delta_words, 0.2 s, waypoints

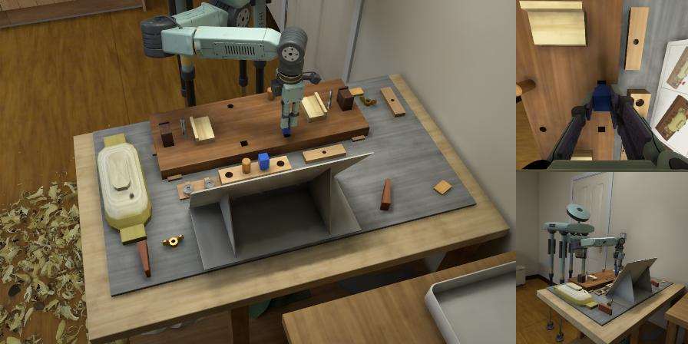R 90 997 1012, 0 100 0, 28 0 -96, 25. Base. Camera 1120, 1 78 63, 100 -1 0

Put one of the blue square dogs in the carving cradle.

R right 1 down 2 away 1 close 9
